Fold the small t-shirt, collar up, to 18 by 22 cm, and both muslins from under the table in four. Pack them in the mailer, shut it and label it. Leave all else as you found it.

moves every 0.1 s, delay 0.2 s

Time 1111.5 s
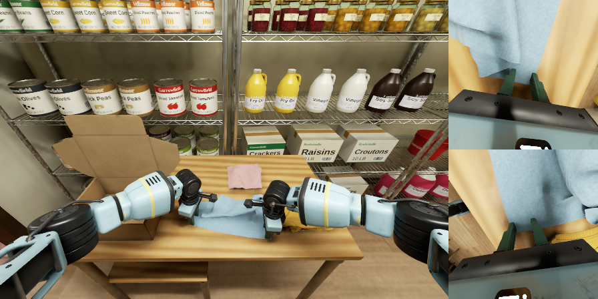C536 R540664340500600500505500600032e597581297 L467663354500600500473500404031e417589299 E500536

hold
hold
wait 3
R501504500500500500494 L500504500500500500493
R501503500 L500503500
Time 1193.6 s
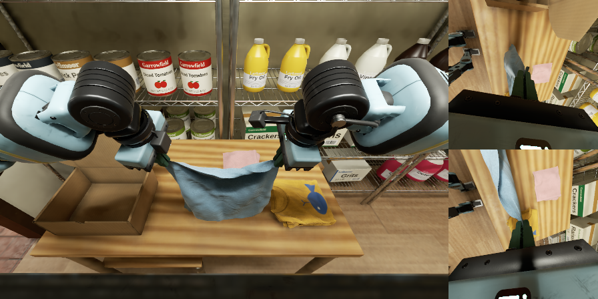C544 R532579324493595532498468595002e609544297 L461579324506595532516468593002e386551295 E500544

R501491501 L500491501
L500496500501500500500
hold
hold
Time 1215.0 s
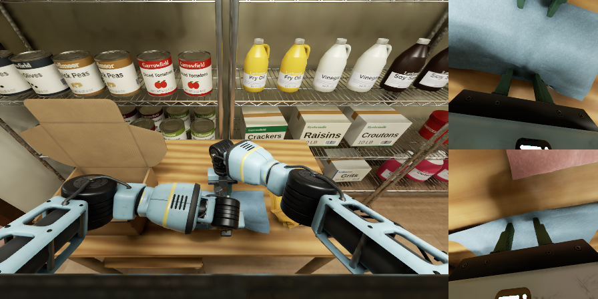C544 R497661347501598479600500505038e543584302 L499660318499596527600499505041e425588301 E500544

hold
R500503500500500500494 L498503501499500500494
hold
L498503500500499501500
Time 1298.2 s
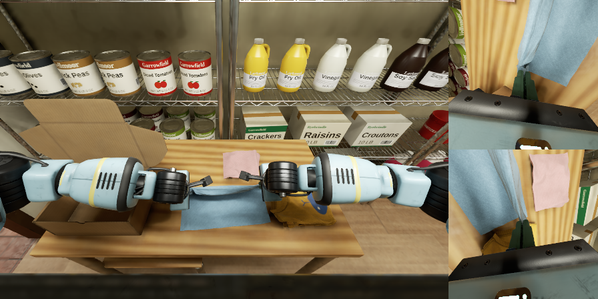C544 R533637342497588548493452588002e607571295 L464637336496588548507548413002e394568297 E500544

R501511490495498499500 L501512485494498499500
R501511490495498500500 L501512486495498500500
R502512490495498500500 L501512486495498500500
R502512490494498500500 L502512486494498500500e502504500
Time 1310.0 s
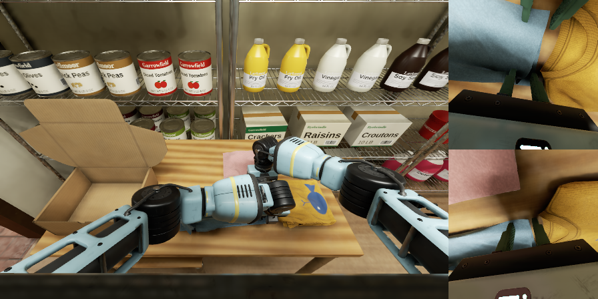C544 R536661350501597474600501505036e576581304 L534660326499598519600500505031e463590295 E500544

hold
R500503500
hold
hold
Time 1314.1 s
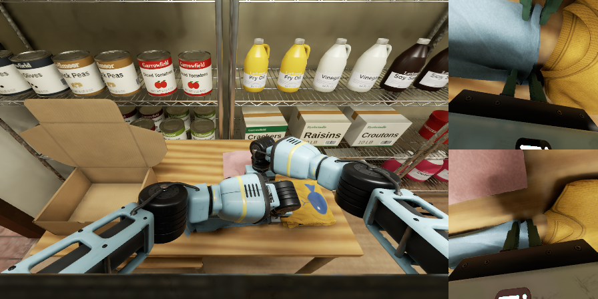C544 R533661350501597474600500505017e574581305 L534660325493598519600506506019e466588296 E500544

hold
L498503500
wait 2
R499503499500500500491 L497504501500500501491
R497503499 L495504501
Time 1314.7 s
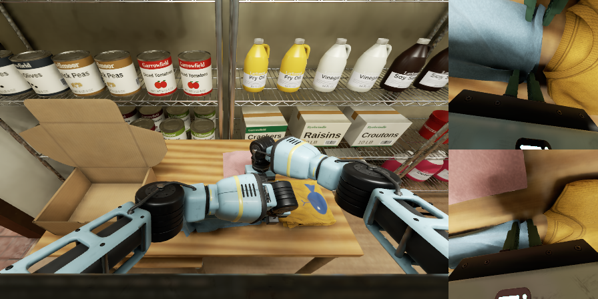C544 R533661350501597474600500505017e574581305 L533660325493598519600506506018e465588296 E500544

R496504499499500500493 L494504500499500501494
R496504499 L495504500
L496504500
R498504499
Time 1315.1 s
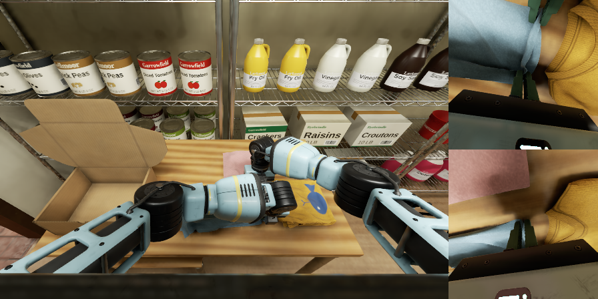C544 R532661350501597474600500505008e573581305 L532660325492598518600507506005e464588296 E500544

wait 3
R499503499 L498503501
R499502499 L498502501
L498501501
R499501500
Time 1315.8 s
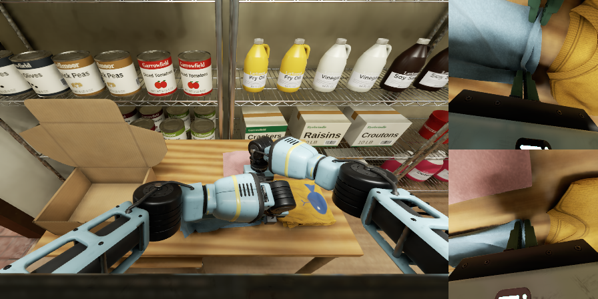C544 R532661350501596474600500505008e573581305 L531660325492598518600507506005e463588296 E500544

R499500500 L499500500
L499499500
hold
R500500500
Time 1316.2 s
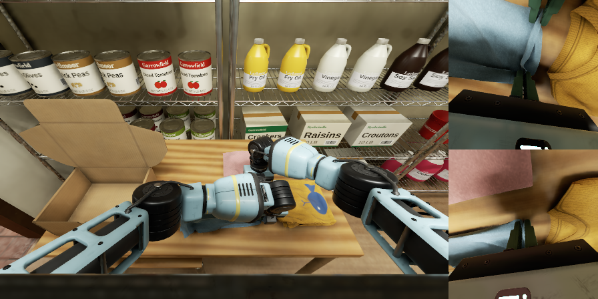C544 R531660349501596474600500505008e573581305 L531660325492598518600507506004e463588296 E500544

hold
R500500499 L500501499500500500495
hold
hold
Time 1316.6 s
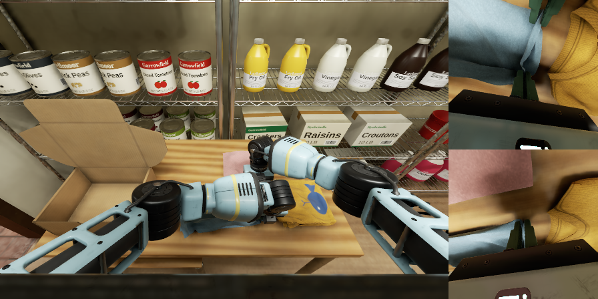C544 R531660349501596474600500505008e573581305 L531659325492598518600507506003e463588296 E500544

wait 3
R500502500
hold
R500501499
hold
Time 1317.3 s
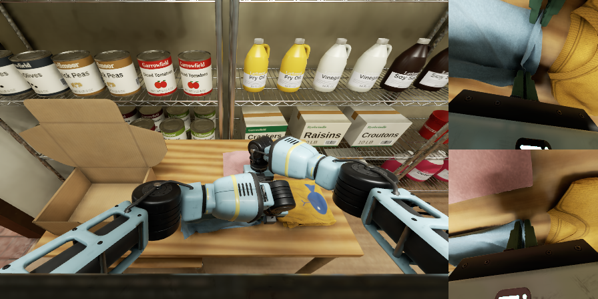C544 R532660349501596474600500505008e573581305 L531660325492598518600507506003e463588296 E500544

hold
R499497500 L499497500
R498492500 L498492500
R496487500 L496487500
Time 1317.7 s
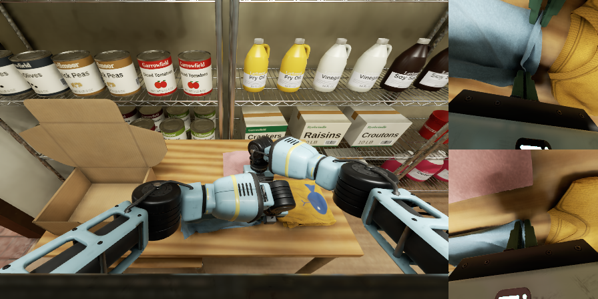C544 R531660349501596474600500505008e573581305 L531659325492598518600507506003e463588297 E500544

R496485500 L495486500
R495483500 L494483500
R494481500 L494481500
R494481500 L494481500
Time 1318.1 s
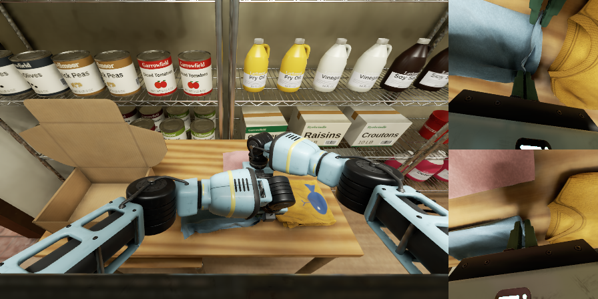C544 R530654349501596474600500505008e574578306 L529653325492598518600507506003e459586299 E500544

R494482500 L495483499
R496488499 L496488500
R498493500 L498493500
R499497500 L499497500
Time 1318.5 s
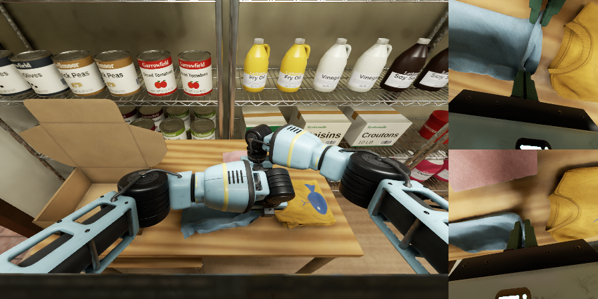C544 R527646349501596474600500505008e575575307 L527646325492598518600507506003e456583301 E500544

hold
R500500500
hold
hold
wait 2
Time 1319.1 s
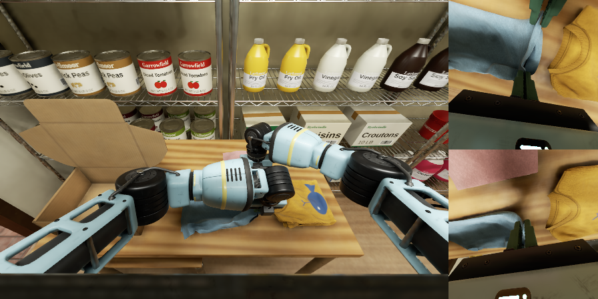C544 R527645349501596474600500505008e575575307 L526645325492598518600507506003e456583301 E500544

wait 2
R498494500 L499495500e498495503
R495487500500500501500 L497488500501501500500e495492505
R492480500501501502500 L494481500e491490506
R491477500500502502500 L492477500500502499500
R491474500500502502500 L492475501500502499500
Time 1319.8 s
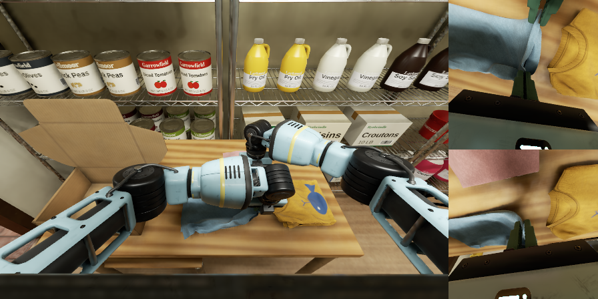C544 R525640349500597474600502505008e576573307 L525640325492598519600507505003e454580303 E500544

R491474501500502502500 L492475501501502500500
R492475500500502502500 L491476501501502500500
R493474500500502502500 L491475501501503500500
R493474501500504502500 L489475502500505501500
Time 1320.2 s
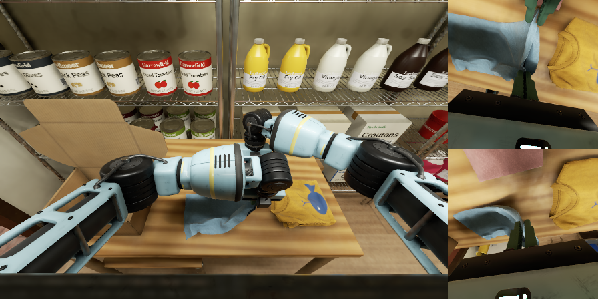C544 R521630349496597474600505502008e577568308 L522629325494598521600505502003e449576306 E500544

R492474502500507502500 L489474502500506501500
R492474502500508501500 L488474503501507502500e488483507
R493474501500507501500 L488474503501508502500e488482506
R493474501500507502500 L487475502500508502500e487484505
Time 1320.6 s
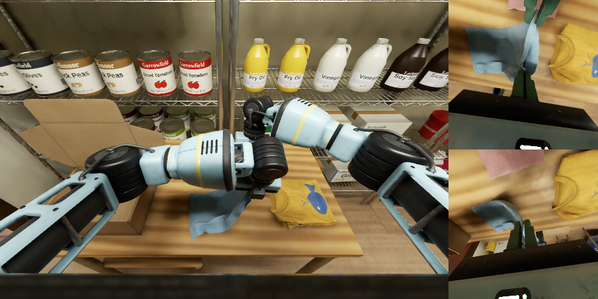C544 R518618350492597475600507493008e577563309 L517618326495597522600507493003e444570308 E500544

R494475502500508502500 L487475502500508501500
R494477502499508502500 L486476503501508502500
R495477502500508501500 L487477503501508502500e487478504
R497478502501509502500 L489479503501508502500e488472504
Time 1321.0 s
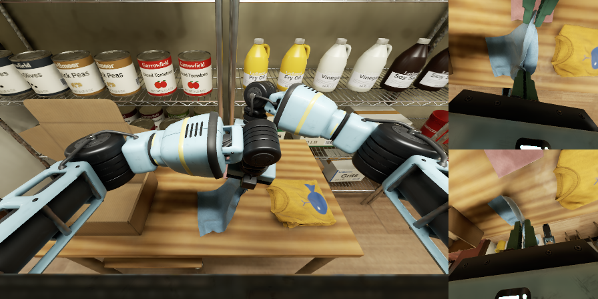C544 R515607351486596476598510482008e578559310 L511607327495597524598509481003e438563310 E500544

R499480501501510503500 L489481504501509503500e489476502
R500483502501511503500 L490482505501511503500
R499482503501511503500 L490482506501512503500
R499483504502512504500 L490483508502512504500
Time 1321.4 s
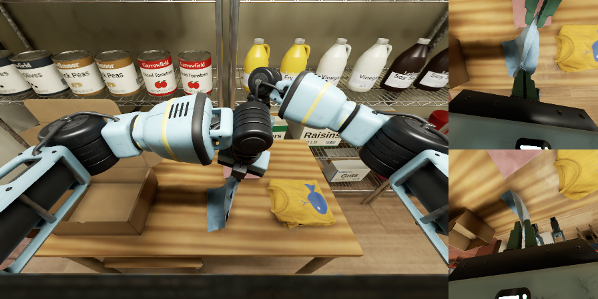C544 R515599352480596480594513468008e581556310 L507599329496596526594513468003e433554312 E500544

R500483505502512504500 L490483509502512504500
R501484505502512503500 L491484510502512504500
R501485505502512503500 L492485511502512504500
R501486505502512504500 L492486512502511504500
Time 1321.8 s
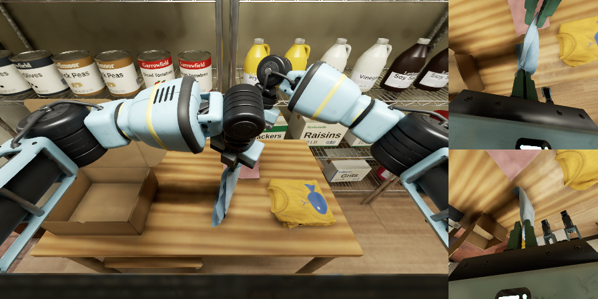C544 R514591354472595487586519452008e585554309 L502591333495595530586519452003e429549311 E500544

R501486505502511504500 L492486512502511503500
R502487505502512504500 L493488512503512503500
R501488505502512503500 L494488512503512504500
R501489505503512503500 L495489511503512504500
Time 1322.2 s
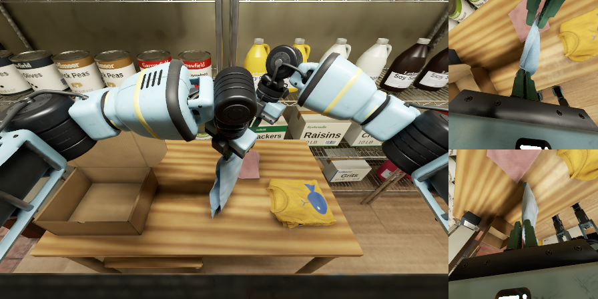C544 R515586356465594496575525439008e589552308 L499586338496594533575525439003e426545311 E500544

R501490505503511503500 L496490511503512503500
R502491505504511503500 L496490512504512503500
R503490506504512503500 L496490513505511503500
R503490505504512503500 L497491513505511502500
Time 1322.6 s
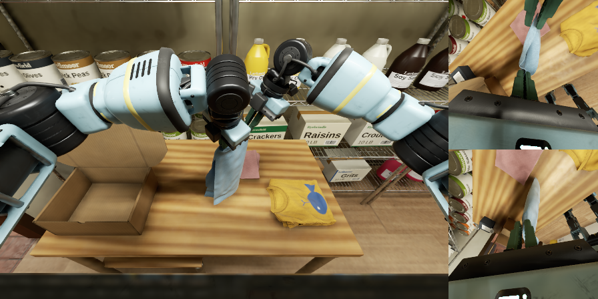C544 R516581358461592507562531428008e593551306 L497581343498592539562532428003e423542310 E500544

R503491505505511503500 L498491514504512502500
R503492505505511503500 L498491514504512503500
R503493506504512503500 L498492514505511503500
R503494506504512503500 L498494515505511503500
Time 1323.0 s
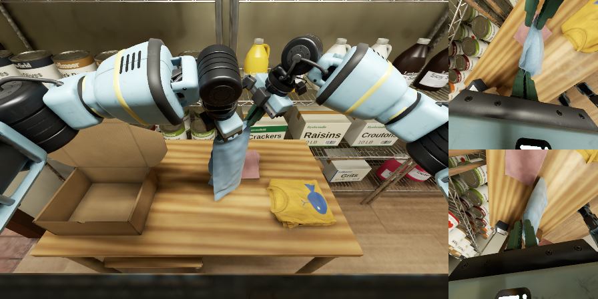C544 R517577360460589520547539421008e597551304 L496577348502590544547539421003e421540310 E500544

R502495506504511502500 L498495515504512503500
R502496506505511502500 L498496514504512502500
R502497506505511502500 L498497515505511502500
R502498506505511502500 L499498516506511502500
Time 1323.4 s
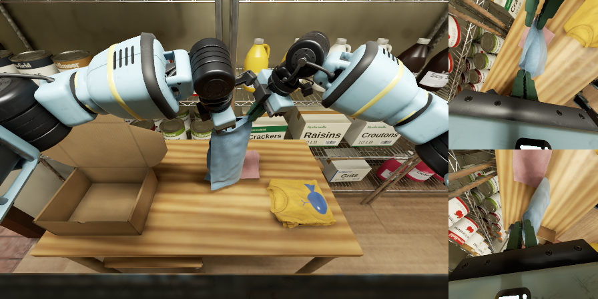C544 R518575363461586533532546417008e600550303 L495575355506587550531546417003e418539309 E500544

R501498507506511501500 L499498516506511501500
R501498508506511501500 L499498516506511501500
R501498508506511501500 L499499516506511501500
R500499507506511501500 L500499517507511501500
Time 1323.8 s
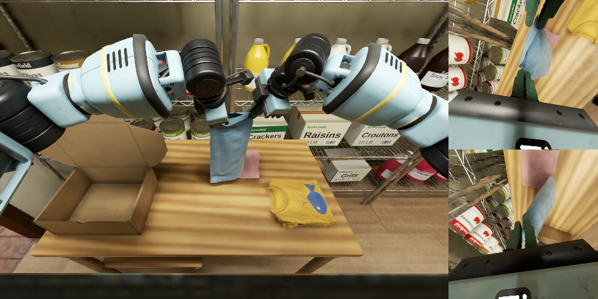C544 R518574366465582546517553417008e601550303 L494574362513582555517553417003e415540309 E500544

R500499507506511501500 L500499517506511501500
R500499506505509501500 L500498514505509500500
R500499505504506501500 L499498510504506500500
R500500503502503500500 L500499505502503500500
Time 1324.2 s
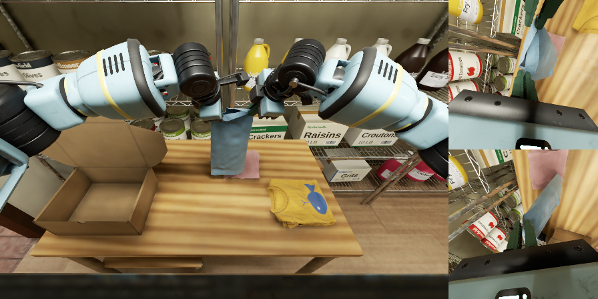C544 R519573369472577557503560420008e600551303 L494573368521578560503560420003e412541308 E500544

hold
L501500500500501500500
hold
hold
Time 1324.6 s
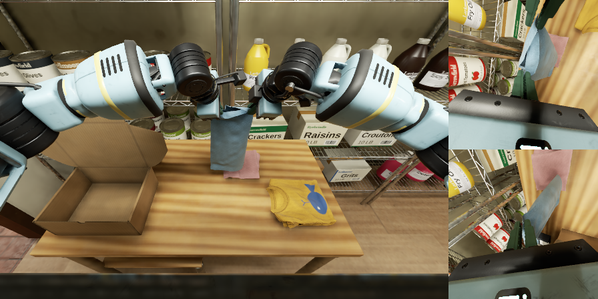C544 R519573370474576559501562421008e599551303 L494573370522576560501562421003e412542308 E500544

hold
hold
hold
B500499500
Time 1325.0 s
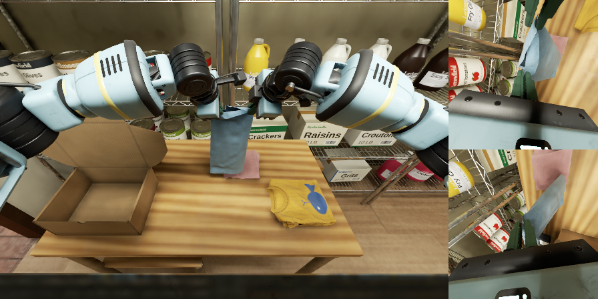C544 R519573370474576559501562421008e600551303 L494573370523576560501562421003e412542308 E500544

B500496500
B501491500
B502485500
B503481500
